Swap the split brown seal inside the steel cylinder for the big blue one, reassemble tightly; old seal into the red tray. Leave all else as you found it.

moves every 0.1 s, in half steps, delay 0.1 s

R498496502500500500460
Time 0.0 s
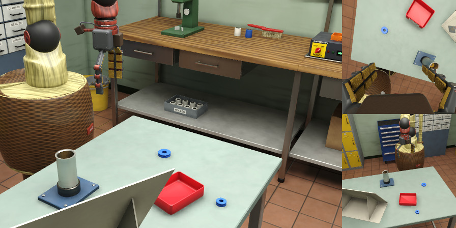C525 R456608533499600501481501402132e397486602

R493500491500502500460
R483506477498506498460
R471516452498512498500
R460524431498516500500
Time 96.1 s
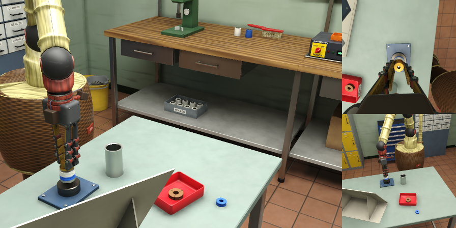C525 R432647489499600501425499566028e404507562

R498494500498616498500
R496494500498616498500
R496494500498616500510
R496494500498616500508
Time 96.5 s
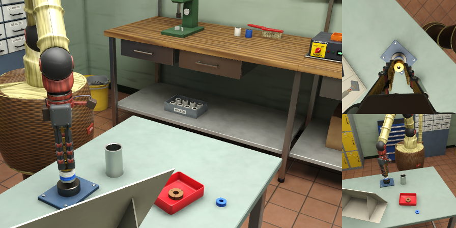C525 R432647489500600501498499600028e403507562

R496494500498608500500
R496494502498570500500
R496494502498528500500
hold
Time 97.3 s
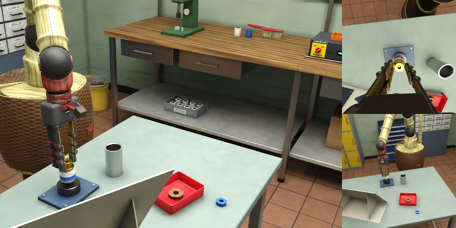C525 R431646489500600500556500583037e403506562

R498498502500464500500
R498498502500432500500
R498496502500404502500
R498496502500388502500
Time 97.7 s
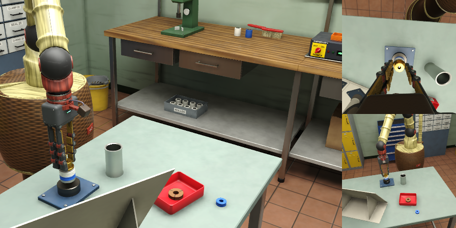C525 R431647489500600500534500594037e403507562

R500496502500384500500
R500496504500384500500
R498496504498384500500
R498496502498384500500
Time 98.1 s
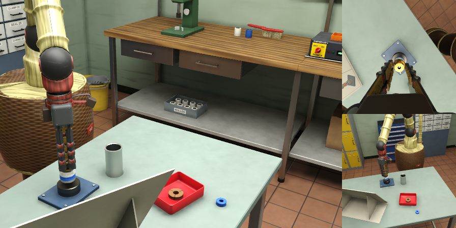C525 R432646489500600500446500584037e403506562

R498496502500386502500
R498496502500386502500
R498498502500384502500
R498498502500384500500
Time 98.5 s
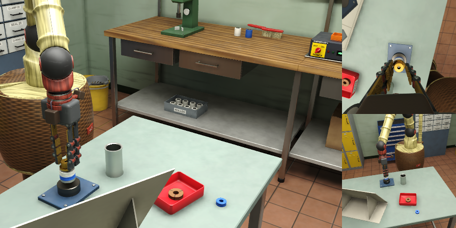C525 R432646489500600500402500519037e403507562

R498496504500384500500
R498496502500386500500
R498496502498386502500
R500496502498384502500
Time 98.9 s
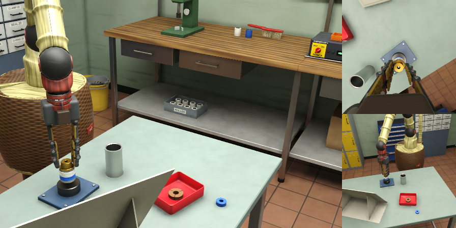C525 R431646489500600500414500449037e403507562

R500496504500384502500
R498496504500384500500
R498496502500386500500
R498496502500386500500
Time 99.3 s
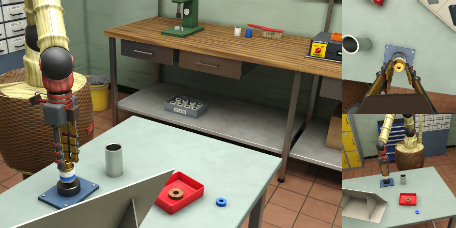C525 R431646489500600500488500401037e403506562

R500496502500384502500
R500498502498384502500
R498496502498384500500
R498496504500386500500
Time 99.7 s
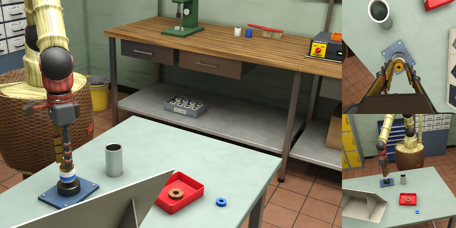C525 R432647489500600500565500424037e403507562

R498496502500386500500
R498498502500384502500
R498496502498392502500
R500496504498430500500
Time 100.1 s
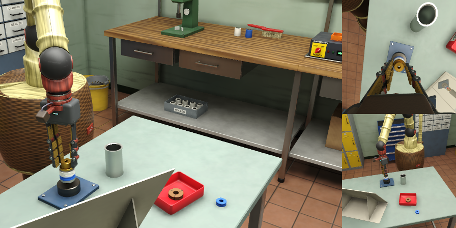C525 R431647489500600500600500495037e404507562

R500496504500472500500
hold
R498496502500500500483
hold
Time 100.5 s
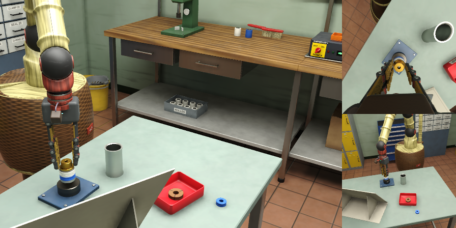C525 R432646489500600500599500516037e404507562

R498496502
hold
hold
hold
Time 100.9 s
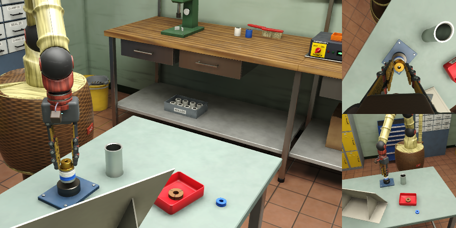C525 R431646489500600500599500516032e403507562

hold
hold
R498496502500504500500
R498498502500516500500
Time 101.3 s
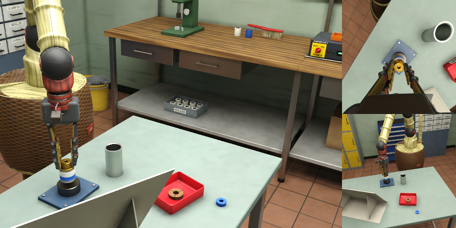C525 R432646489500600500599500515029e404507562

R498498502500534500500
R498498502500568498500
R498498502500598498500
R498498502500612498500
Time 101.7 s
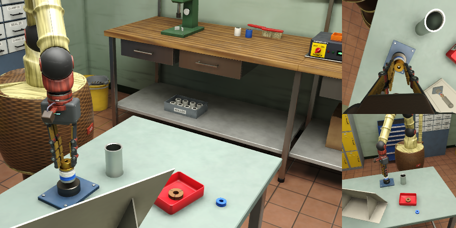C525 R432646489500600500598500481029e404507562

R498498502500614498500
R498498502500616498500
R498498502498616498500
R498498502498616498500
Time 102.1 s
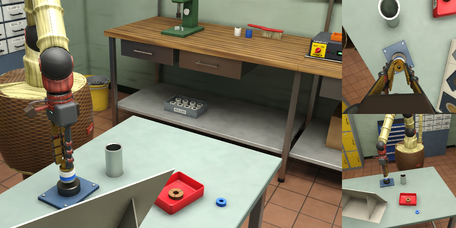C525 R431647489500600500545500411029e404507562

R498498502500614498500
R498498502500616498500
R498496502500616500500
R498496502500616500500
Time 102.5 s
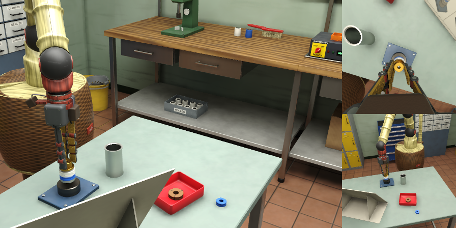C525 R431647489500600500475500403029e403507562

R498496502500614498500
R498496502498616498500
R498496500498616498500
R498496500500616498500
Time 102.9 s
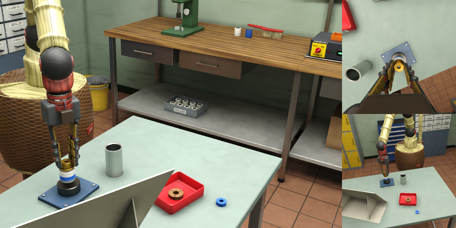C525 R431647489500600500412500452029e403507562

R498496500500614498500
R498496500500616498500
R498496500498616498500
R498496500498616498500
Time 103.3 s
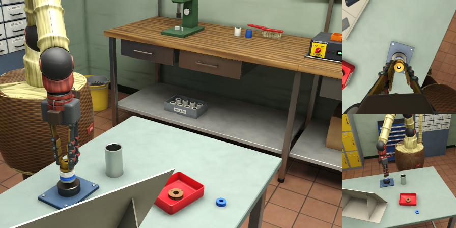C525 R432647489500600501405500531028e404507562

R498496500498614498500
R498496500498616498500
R498496500498616500500
R496496500498616500500
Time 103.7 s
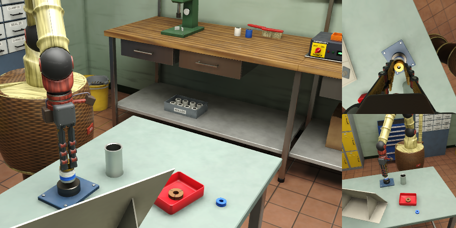C525 R432647489500600500468500595028e404507562

R496496500498616500510
R496496500498616498508
R496496502498608498500
R496496502500570500500
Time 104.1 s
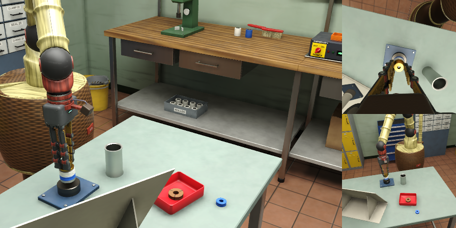C525 R432647489500600500538500593031e403507562

Re507496492
R502496502
R500496502498500500500
hold
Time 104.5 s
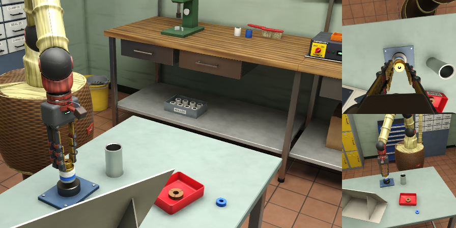C525 R432647488500600500556500583037e404506562

R498496504
hold
hold
hold
R498496502500484500500
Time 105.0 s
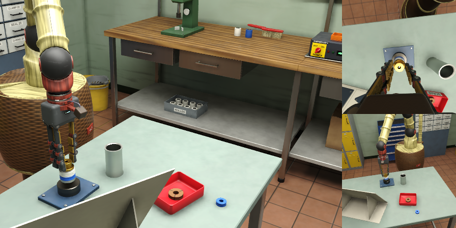C525 R432647489500600500556500583037e404506562

R498496502500464500500
R498496502500430500500
R498498504500404500500
R498498504500388502500
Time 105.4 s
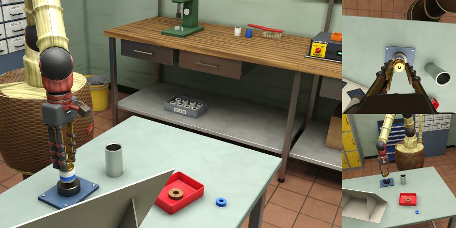C525 R431647489500600500524500597037e403506562

R498496502500384502500
R500496502500384500500
R500496502500386500500
R498498504498386500500
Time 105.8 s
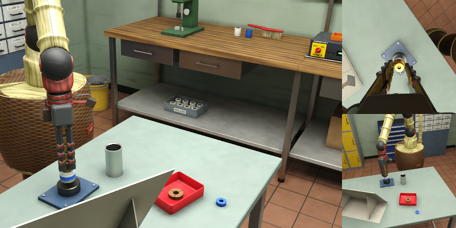C525 R432647489500600500446500584037e404506562

R498496502498384500500
R498496502500384502500
R498496502500384502500
R498498502500384502500
